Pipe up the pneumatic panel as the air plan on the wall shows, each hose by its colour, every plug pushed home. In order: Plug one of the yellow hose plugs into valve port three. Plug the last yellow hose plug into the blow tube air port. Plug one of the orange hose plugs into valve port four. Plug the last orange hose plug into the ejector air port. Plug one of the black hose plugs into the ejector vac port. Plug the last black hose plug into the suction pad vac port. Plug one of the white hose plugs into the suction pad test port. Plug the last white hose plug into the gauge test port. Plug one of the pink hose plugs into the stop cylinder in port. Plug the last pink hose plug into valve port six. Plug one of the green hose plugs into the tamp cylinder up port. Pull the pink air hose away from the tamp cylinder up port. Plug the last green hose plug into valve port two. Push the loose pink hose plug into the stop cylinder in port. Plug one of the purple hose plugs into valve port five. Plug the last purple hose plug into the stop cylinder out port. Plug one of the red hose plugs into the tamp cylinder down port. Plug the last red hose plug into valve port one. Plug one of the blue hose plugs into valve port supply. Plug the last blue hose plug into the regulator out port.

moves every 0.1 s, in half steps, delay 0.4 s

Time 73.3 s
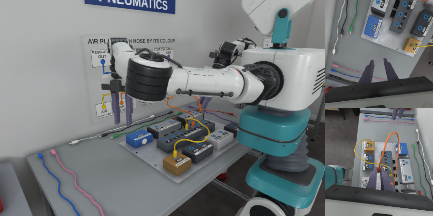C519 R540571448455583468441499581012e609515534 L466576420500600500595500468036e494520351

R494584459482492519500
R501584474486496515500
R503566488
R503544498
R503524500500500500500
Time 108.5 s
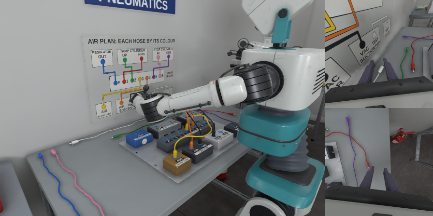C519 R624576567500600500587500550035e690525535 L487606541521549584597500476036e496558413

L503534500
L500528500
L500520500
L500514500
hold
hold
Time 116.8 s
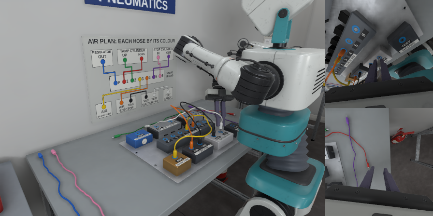C519 R624576567500600500587500550035e690525535 L571599466498586449600504503013e525511451

hold
hold
hold
hold
L502504499
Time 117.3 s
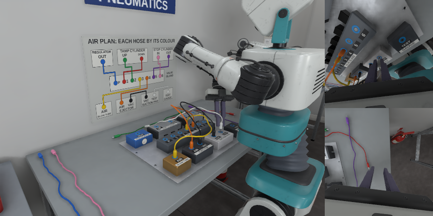C519 R624576567500600500587500550035e690525535 L571599466498586449600504503013e525511451

L504506499500500497500
L503508500
L500510500
L500510500
L500508500
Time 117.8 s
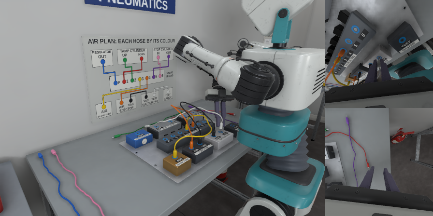C519 R624576567500600500587500550035e690525535 L572600466498586449600504503013e525511451

hold
L500504500500500500500
L500504500
hold
hold
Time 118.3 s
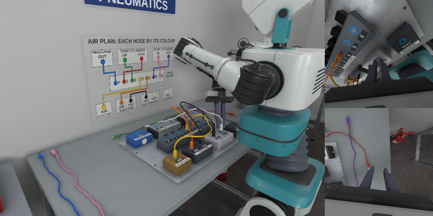C519 R624576567500600500587500550035e690525535 L572601466499586449600503503013e525513451

L500512500
L500522500
L500526500
L500530500
L500526500
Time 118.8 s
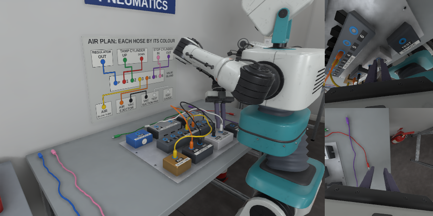C519 R624576567500600500587500550035e690525535 L572602466499586449600503503013e525513451

L500524500
L500526500
hold
hold
hold
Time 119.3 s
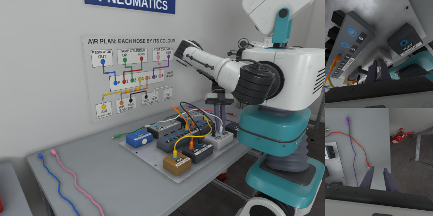C519 R624576566500600500587500550035e690525535 L572604466499585447600503503013e526515452

L500514500
L500506500
L500500500
L500498500503500500514
L500496500
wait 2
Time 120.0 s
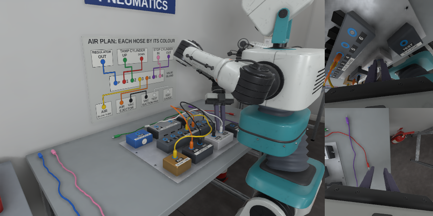C519 R624576567500600500587500550035e690525535 L572604466499586448600503503013e525514452

hold
hold
hold
hold
R478504491498500504500 L500478513
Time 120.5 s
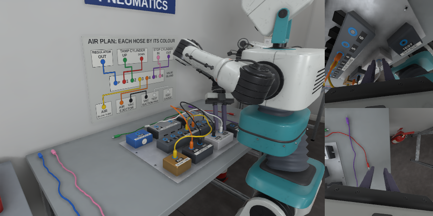C519 R624576567500600500587500550035e690525535 L572603466499586449600503503027e525514451

R453508480499500508500 L495454526503498500500
R428510471502498509500e475488514 L477438532510494500500e490454480
R414512465502496509500e462484519 L458430531518492501509
R406514461503494510500e451486522 L442428526524490502500
R403516460504494509500 L432432519527488502500
R403516460504494509500 L424438512527488502500
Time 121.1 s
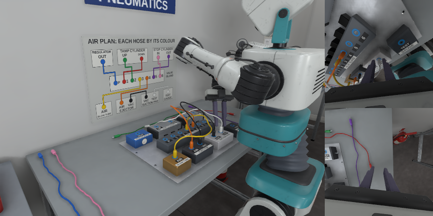C519 R617577564496600500587503550035e687524537 L570597470499587451600504504027e525508449

R403516457504494509500 L418444504525488504500
R403514457506494511500 L414452495522488503500
R404514459506492511500 L412460486520490503500
R404516459506492511500e428494511 L409470476515492504500
R403516457504492512500e428492507 L408480467512492503500
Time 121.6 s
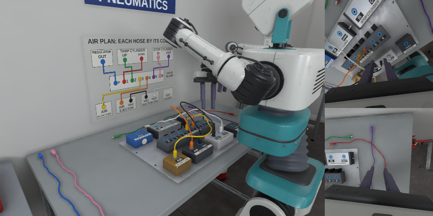C519 R590581553489599503583508555035e671521543 L552578476501596474599503516036e511494430

R405516456504492512500 L410488460510494503500
R405516456506492511500 L411492454507496502500
R405514456507492512500 L413496450504498502500e476512418
R405514456507492512500 L415500446504500502500
R406516455507492512500 L418502444501502502500
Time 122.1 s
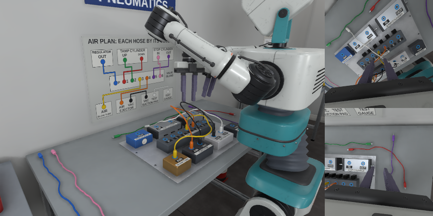C519 R564586541479598506578513561035e650519546 L527569469501600491597501525036e498492404

R407514452507492512500 L417504442500504500500
R407514452505494514500 L418504441500508500500
R406514455505494514500 L422506439498508501500e496524438
R406516455507492512500 L422510436497510500500e500522443
R408516454507492512500 L422510436497512500500
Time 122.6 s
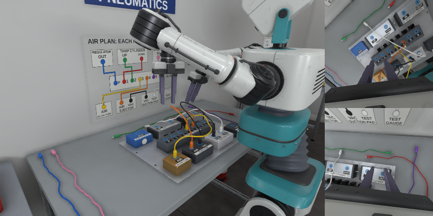C519 R537590528469595510572516568035e627521543 L503568455500600495597501525036e492499382

R407514452504494512500 L425512434500512500500
R407516452504496512500 L430516433503512500500
R408516451507496512500 L437520432504512502500
R410520453506496511500 L446520438506510501500
R416524458506496511500 L462516453506508501500
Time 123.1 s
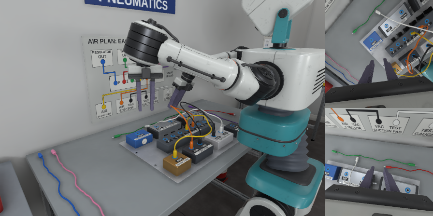C519 R511594515458590512565520573035e606526534 L481571438501600495599500516036e492507365

R428530464504496509500 L477512470503506500500
R453530478503498508500 L489506486
R478528491
R493518500
R498508504
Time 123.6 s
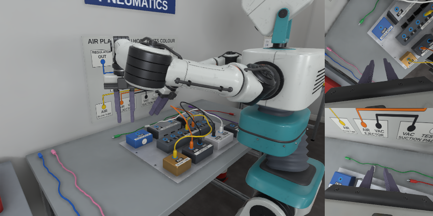C519 R486600501450585514560523577035e589532517 L467575422501600500600499506036e494516352

hold
R501502502
hold
hold
R502516499498500501500
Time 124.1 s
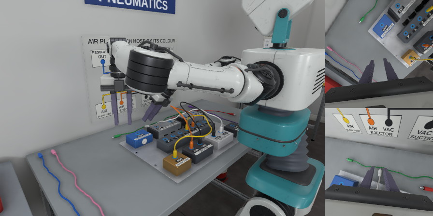C519 R482605499448584515559524577035e587535515 L466576420501600500600499505036e494516352

R503532498
R503534498497500500500
R499528498
R500520500500500500500
R500514500
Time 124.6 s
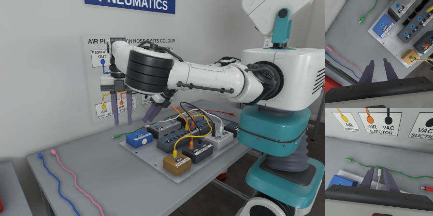C519 R482609499447584514559524577035e587537515 L466576421501600500600499505036e494516352

hold
hold
R500500500500500500464
hold
hold
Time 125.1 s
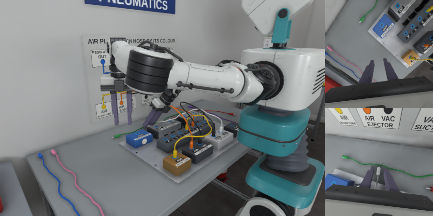C519 R482614499447584513559525577035e587540514 L466576421501600500600499505036e494516352

hold
hold
hold
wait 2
R507474500499502498500
R520448500496504495500
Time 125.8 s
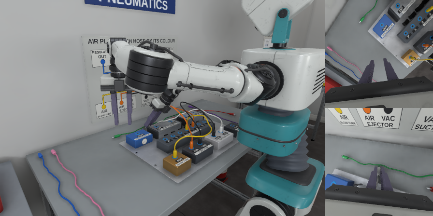C519 R482614499447584513559525577012e587540514 L466576421501600500600499505036e494516352

R551442502489508486500
R582448499483510478500
R598456494481510474500
R606466491480510470500
R610474487479510468500
R612478483477508470500
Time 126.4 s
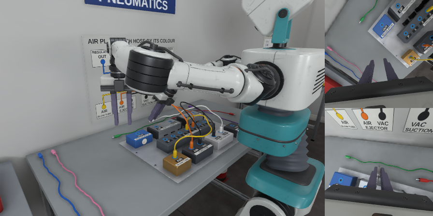C519 R493602499456589510566524571012e591532521 L466576421501600500600499505036e494516352

R614482482476506471500e548486537
R613486481476506471500
R614488479477506470500 L500500500501500502500
R614492479477504470500
R614496479476504471500
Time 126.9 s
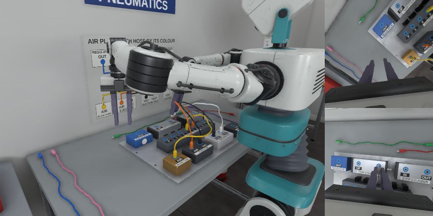C519 R523595495480598494577519561012e604526532 L466576421501600500600499505036e494516352

R614496482476506471500
R615496484476508471500
R614498482473506470500
R614496482474506472500
R611496485474506472500e572514519
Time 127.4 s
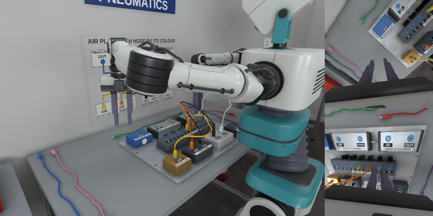C519 R554592490505596473584511554012e619528541 L466576421500600500600500505036e494516351

R602508486476506475500e567520512 Le501492502
R588520487479504478500e562528509
R553528490488502487500 L500500500
R518530497
R503522500499500498500
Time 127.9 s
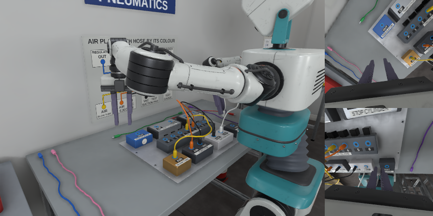C519 R584592486524584451588502547012e638534546 L466576421500600500600500505036e495516351

R498512501
hold
hold
hold
hold
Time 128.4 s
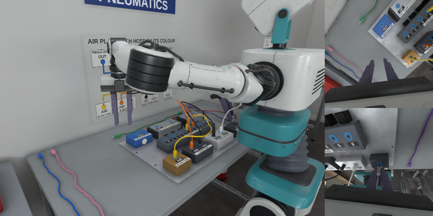C519 R591598485529579446589499546012e643538546 L466576420500600500600500505036e495516351

hold
hold
hold
hold
hold
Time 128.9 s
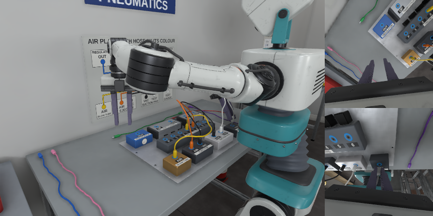C519 R591598485529579446589499546012e642538546 L466576421500600500600500505036e495516351

hold
hold
hold
R503506498
R503510498
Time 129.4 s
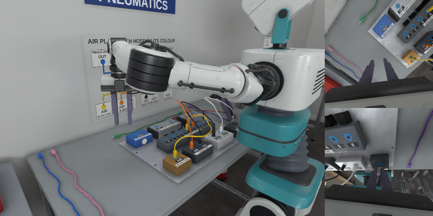C519 R591598485528579446589499546012e642538546 L466576420500600500600500505036e495516351

R502512499
R500512500
R500510500
R500508500
hold
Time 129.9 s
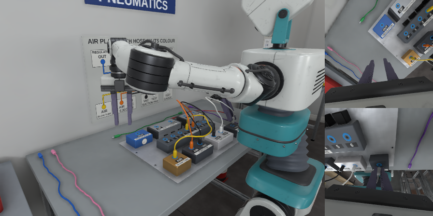C519 R592600484529579446589499546012e643539546 L466576420500600500600500505036e495516351

R500506500
hold
hold
R500512500
R502522499
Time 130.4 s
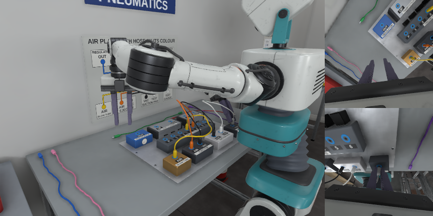C519 R591601484529579445589499546012e643540546 L466576420500600500600500505036e495516351

R500526500
R502530499
R502526499
R500526500
hold
hold
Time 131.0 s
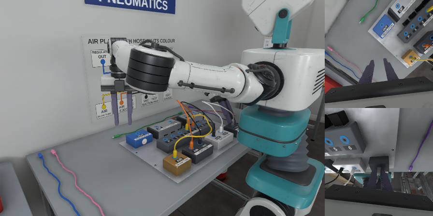C519 R591603484529578445589499546013e642541546 L466576420500600500600500505036e495516351

hold
R500516500
R500506500
R500502500
R500498500504500502514
hold
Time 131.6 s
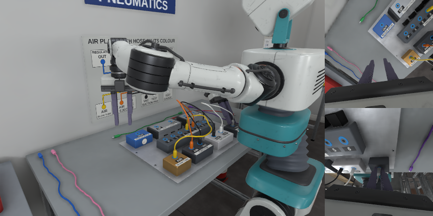C519 R591603484530577444589499546012e642541546 L466576420500600500600500505036e495516351

hold
hold
hold
R501500502
hold
